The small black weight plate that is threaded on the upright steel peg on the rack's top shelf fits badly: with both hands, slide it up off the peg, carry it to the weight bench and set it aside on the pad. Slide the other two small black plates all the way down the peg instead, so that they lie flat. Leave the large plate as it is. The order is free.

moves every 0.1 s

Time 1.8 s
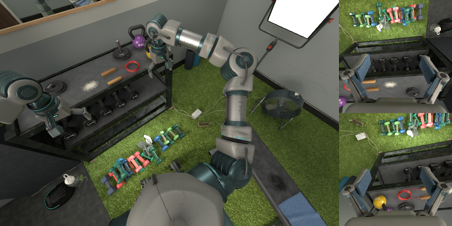C562 R482621373500600500413500450096e552578336 L401617300500600500414500449096e372576226 E470561

R501499499 L500499499
E493499
E473497
R500498498 L501498499 E445494
E414491
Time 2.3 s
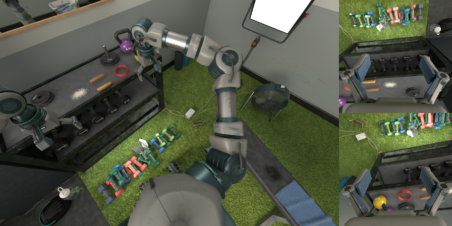C561 R463621370500600499421500439096e538578343 L392617286500600500421500438096e374576209 E462560

E385488
E362486
E346484
E339483
E340483
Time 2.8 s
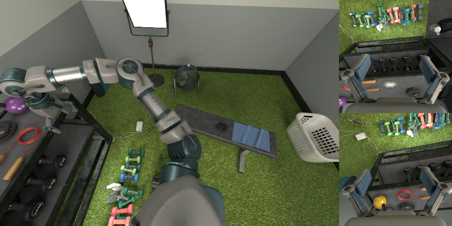C556 R375623309500600500486500401096e448580342 L384618200500600500487500401096e424577132 E418555

E350485
E369487
E395489
E426492
hold
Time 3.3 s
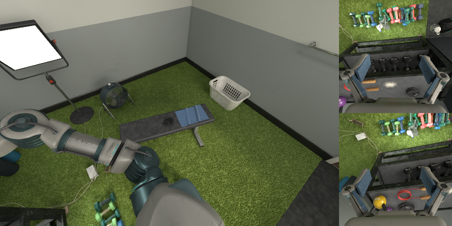C552 R352624226501600500545500411096e392581295 L422620142500600500546500411096e494579110 E383552

hold
hold
hold
hold
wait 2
R509499496500497501500 L499499502500508501500
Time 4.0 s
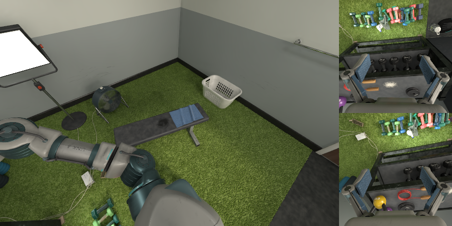C552 R352624221500600500549500413096e390581291 L425620139500600500549500413096e499579110 E380552

R518499489499494501500 L496499503499518502500
R529500481498490502500 L493501505499531502500
R538501475498486503500 L491502506500541503500e489508500
R544503472498484503500 L489505507500546504500e489510499
R547504469498484502500 L488507507500548504500e488513498
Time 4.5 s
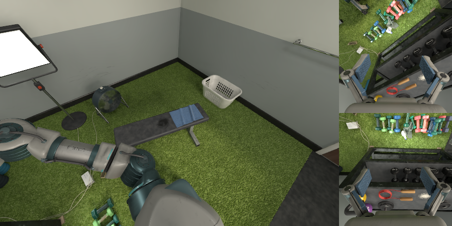C552 R371625208496600497568500427096e391580289 L420622142495600501482500402096e495582109 E380552

R548507469497484502500 L488510507501550504500e487515498
R548510469497483502500 L488512508502550504500
R547512469497483502500e501498477 L487514508503550504500
R547513469496483501500e502498474 L487516508503550503500
R547514469496483501500 L488519508503550502500
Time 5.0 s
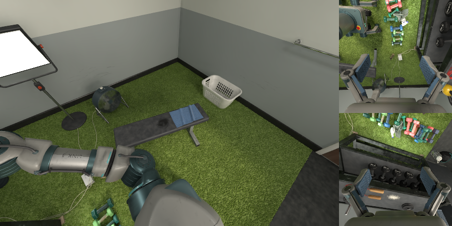C552 R396632191494599490587500451096e392577278 L412630146495599511410501457096e487591109 E380552

R546516470496484501500 L489521508503548502500
R541516473497485501500 L490521508503543501500e482516505
R535514478497488500500 L492518507503536501500
R525510485497491500500 L495512505502526501500
R517506491498494500500 L497508504501517500500
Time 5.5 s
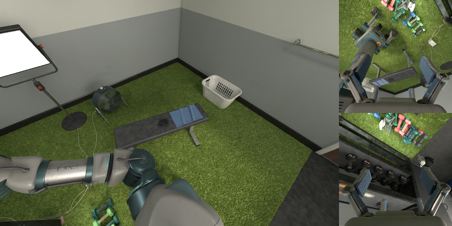C552 R414640179495599484596501472096e393579265 L407640149504598517402500522096e479600111 E380552

R509503496 L499503503500508500500
hold
hold
hold
L500499501500500500500
R500498501
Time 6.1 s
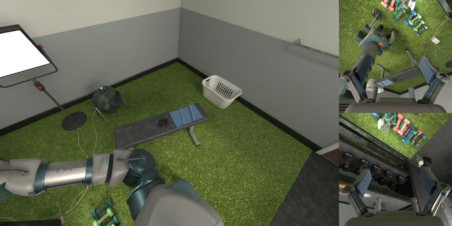C552 R415640178495599483596500473096e393580263 L407641149505598517404500526096e478601111 E380552

R500497502
L501498502
hold
hold
hold
R501495502e495509498 L501495501e495511500
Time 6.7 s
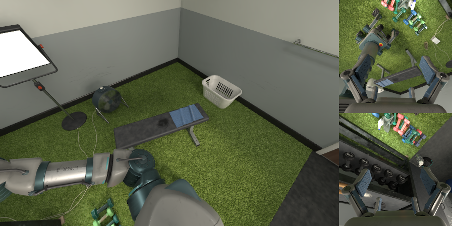C552 R415640179495599483596500473096e393579263 L407640149505598517404500526096e478601111 E380552

R501488502e487522497 L501488502e490525501
R501482501499500500500e485528494 L501482502e487528505
R500480501e489525492 L501481501e487523509
R501485501e493522492 L501485501e487520511
R501493501e495523492 Le489517510
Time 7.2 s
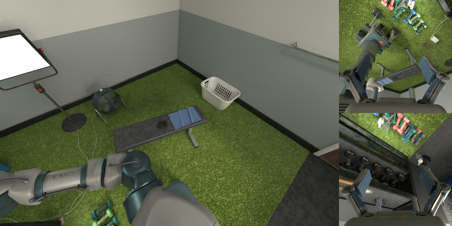C552 R411639177495598483596500473096e384598259 L404640147504598517404500526096e469620112 E380552

Re497517495
hold
hold
R501498501
hold
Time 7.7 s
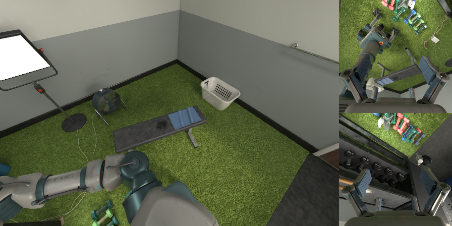C552 R411640176495598483596500473096e383602257 L403641147505598517404500526096e468623113 E380552

B500496496
B499488489
B498478481
B497468472
B495458463
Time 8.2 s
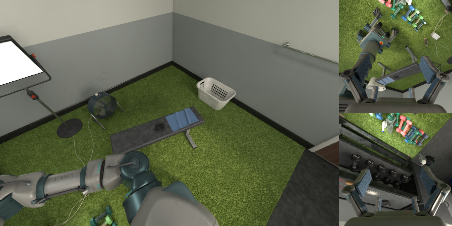C551 R410640179495599484596501473096e380603263 L402641150505598518404500526096e464623117 E380552

B494450455
B493445449
B492440445
B491436441
B491434438
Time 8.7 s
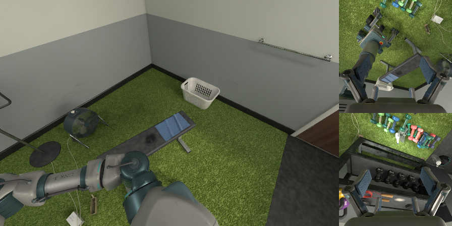C552 R410640178495598483596500473096e382603261 L403641149505598517404501526096e466622115 E380552

B491433437
B491433438
B491435440
L502498500 B492438443
B493444448
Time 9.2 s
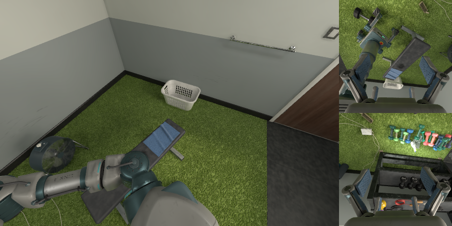C552 R411640176496598483596500473096e383602257 L403640147505598517404501527096e468623112 E380552

B494450454
B495458461
B496466469
B497475477
B498485486
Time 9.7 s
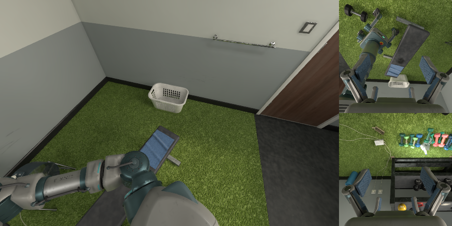C552 R412640175496598482596499473096e385602253 L404640145505599516404501526096e470623109 E380552

hold
B495499497
B487498494
B479495490
B472492485
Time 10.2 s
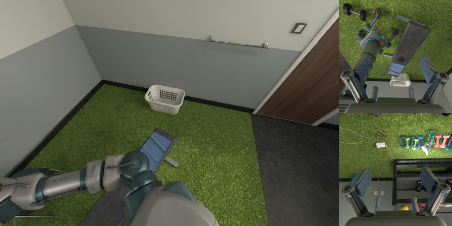C552 R411641177495599484596500473096e383602259 L404641147505598518404500526096e468623114 E380552

B464491481
R499498506 B456490478
B450489474
B445488471
B440488469
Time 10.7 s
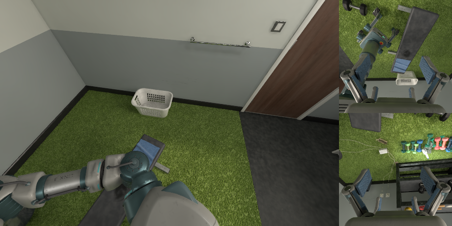C552 R411640177495598483596500473096e383602258 L403641148505598517404500526096e468623113 E380552

B436488467
B434487465
B431486464
B431485464
B431485463
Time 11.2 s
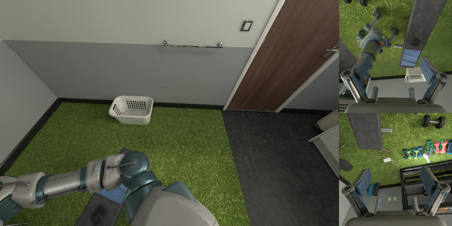C552 R411640176495598483596500473096e383602257 L403640147505598517404500526096e467623113 E380552

B432486464
B434486465
B437487467
B441487469
B446488472
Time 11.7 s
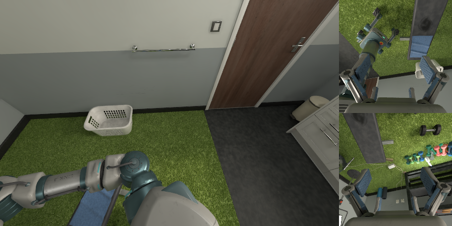C552 R411640176495598483596500473096e383602256 L403640147505598517404500526096e467623112 E380552

B452489475
B458491478
B465492481
B472494485
B480496489
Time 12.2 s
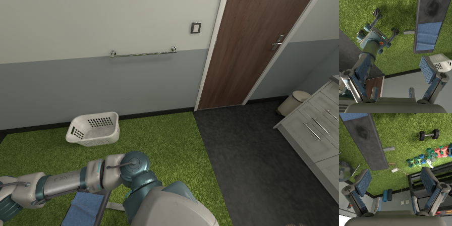C552 R411640176495598483596500473096e382602256 L403640147505599516404500526096e467623112 E380552

B488497494
hold
B500495499
B500488497
B499479494
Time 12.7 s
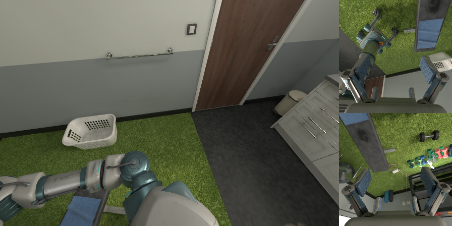C552 R411641177495599484596500473096e382602260 L403641148505598517404500526096e467623115 E380552

B499472492
B499464490
B498458488
B497452487
B496447485
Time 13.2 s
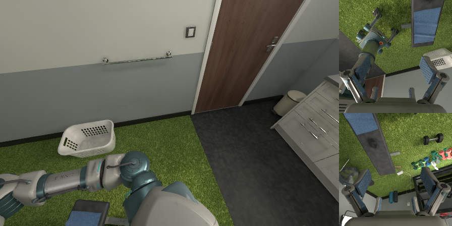C552 R410640178495598483596500473096e381603261 L402641149505598517404500526096e466622116 E380552

B496442483
B496439482
B495435481
B495431480
B495429480
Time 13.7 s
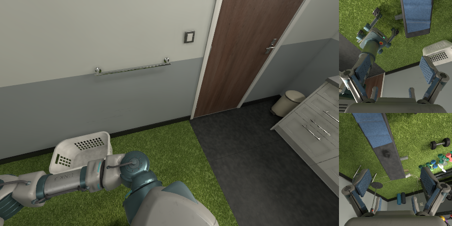C552 R410640178495598483596500473096e382602260 L402641148505598517404500526096e466623115 E380552

B495428480
B495428479
B495430479
B495431480
B495434481
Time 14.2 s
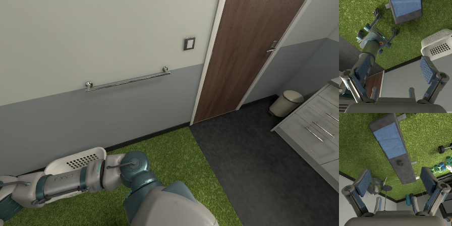C552 R411640177495598483596500473096e383602257 L403641147505598517404500526096e468623113 E380552

B495437482
B496441483
B497445484
B497451486
B497457488
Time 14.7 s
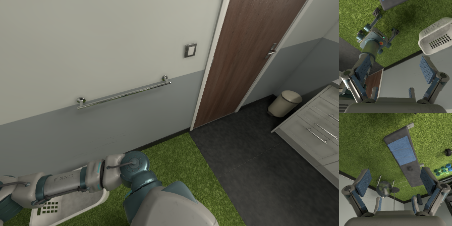C552 R411640176496598483596500473096e384602256 L403640147505598516404501526096e468623111 E380552

B497464490
B498471491
B499478493
B499486496
B500493498
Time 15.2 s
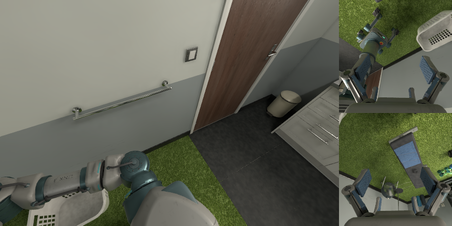C552 R412640175496598483596500473096e384602254 L404640146505599516404501526096e469623110 E380552

hold
hold
hold
hold
hold
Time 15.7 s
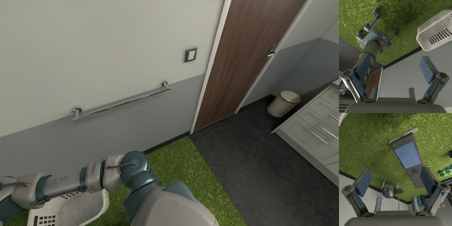C552 R411640176495598483596500473096e383602257 L403641147505598517404500526096e467623113 E380552

hold
hold
hold
hold
E503501
E517502
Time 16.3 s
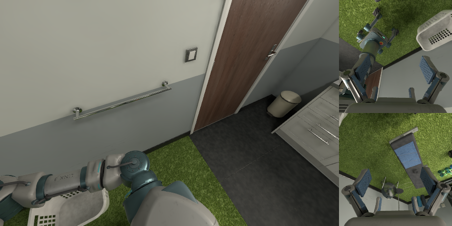C552 R411640177495598483596500473096e383602258 L403640148505598517404500527096e467623113 E381552

E541505
E570509
E598513
E624517
E644519
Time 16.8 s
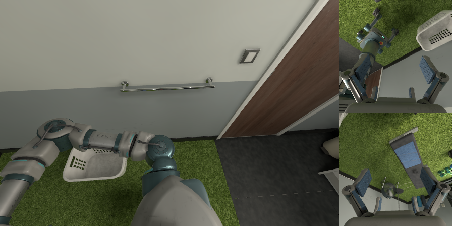C556 R395639220488598487574500433096e406601305 L375639197512598513426500567096e417621137 E407555

E659521
E667522
E669522
E664522
E652520
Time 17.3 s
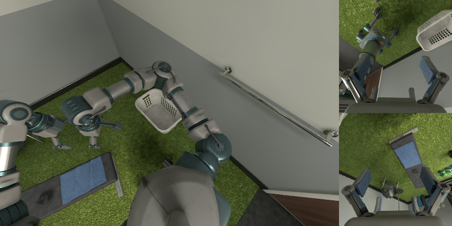C563 R423637302482598501494500400096e496599346 L392637303518598499505500600096e372619233 E458562

E634518
E610515
E582511
E551507
hold
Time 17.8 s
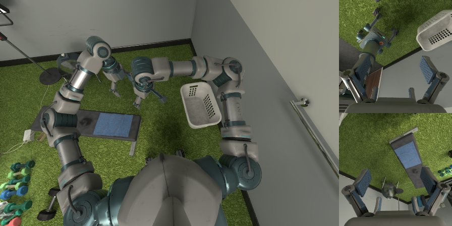C567 R465636328485598509447500415096e550598332 L439636344515598490553500585096e387618292 E487566

hold
hold
hold
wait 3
B503499500
B510498499
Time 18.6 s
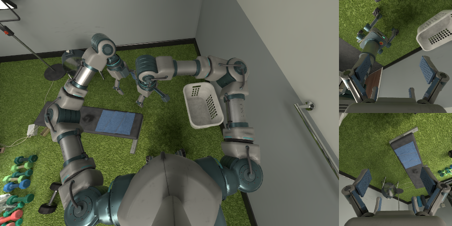C567 R467635329485598510445500417096e552598331 L441636345515598490555500584096e389618295 E488566

B519498498
B527497498
B535495498
B544494497
B551494496
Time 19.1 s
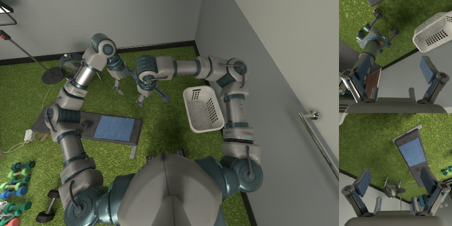C567 R467635329485598510445500417096e553598332 L441636346515598490555500584096e389618296 E488566

B556493495
B561492495
B565492495
B568492495
B569491495
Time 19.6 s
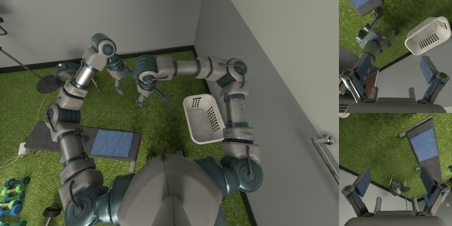C567 R467636329485598510445500417096e552598331 L441636345515598490555500584096e389618295 E488566

B569491494
B569491494
B567491495
B563492495
B558493495
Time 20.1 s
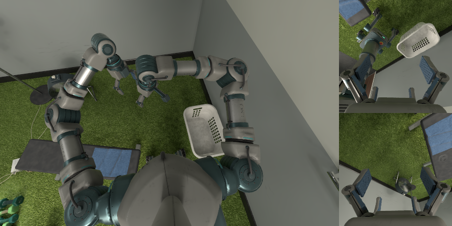C567 R467636328485598510445500417096e552597330 L441636345515598490555500584096e389618294 E488566

B553493496
B548494497
B540495497
B532496497
B523497498
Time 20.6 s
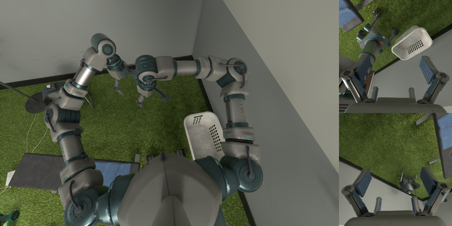C567 R467636328485598509445500417096e552597329 L441636344515598490555501584096e389618293 E488566

B515498499
B507499500
B506500500
B513500500
B524500501
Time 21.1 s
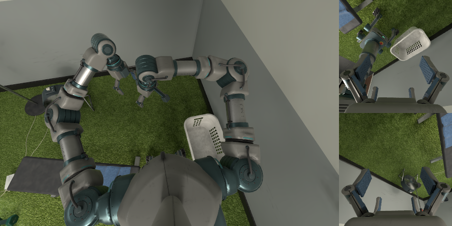C567 R466635329485598510445500416096e552598332 L441635346514599491555500584096e388618296 E488566

R500501504 B534500502
B543500502
B551500502
B557501502
B562501502
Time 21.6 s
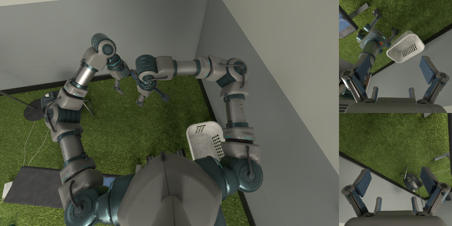C567 R467636329485598510445500417096e552598331 L441636345514598490555500584096e388618295 E488566

B566500502
B568500502
B568500502
B567500503
B564500503
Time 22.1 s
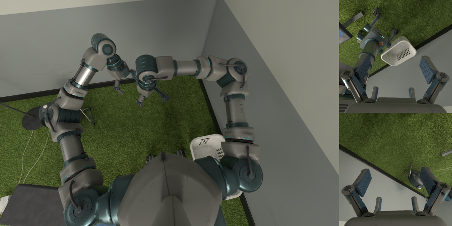C567 R467636329485598510445500417096e552598330 L441636345515598490555500584096e389618294 E488566

B559501502
B553501502
B546500501
B537500501
B528500501
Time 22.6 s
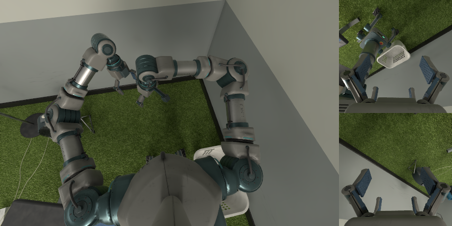C567 R467636328485598509445500417096e553597329 L441636345515598490555500584096e389618293 E488566

B518500501
B508500501
B505501504
B510503512
B519506522
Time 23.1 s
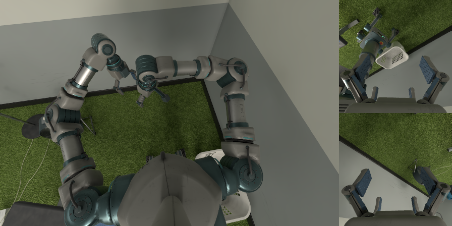C567 R466635329485598510445500416096e551598332 L441635345514599491555500584096e387618296 E488566

B528509532
B537512540
B544514548
B550516556
B555518562
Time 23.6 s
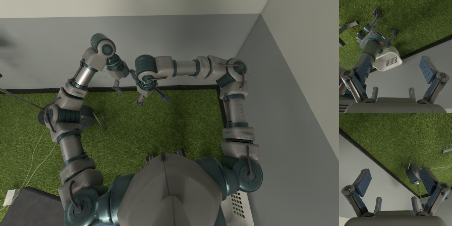C567 R466636329485598510445500416096e550598331 L440636345514598490555500584096e387618294 E488566

B560520567
B564522570
B566523572
B566523574
B565522574
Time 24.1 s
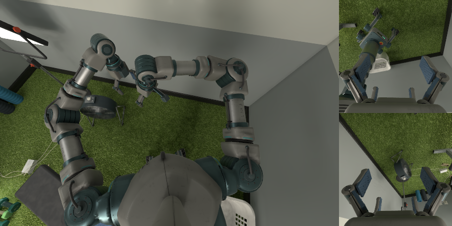C567 R466636328485598509445500416096e550597330 L440636345514598490555500584096e387618293 E488566

B564522572
B562521569
B558520565
B553518559
B547515552
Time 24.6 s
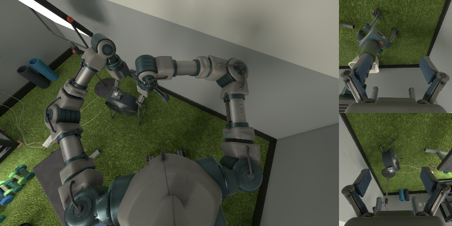C567 R467636328485598509445500417096e552597329 L441636345515598490555500584096e388618293 E488566

B540512545
B533510537
B525508527
B516505518
B507502509
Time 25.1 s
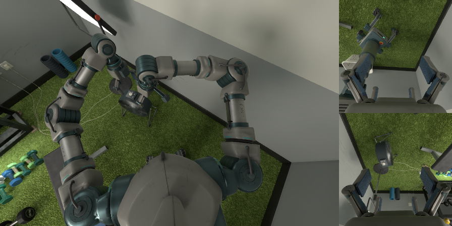C567 R467636328486599509445500417096e554597330 L442636345515598490555500584096e390618293 E488566

B505504504
B509510504
B517519508
B525528513
B532536517
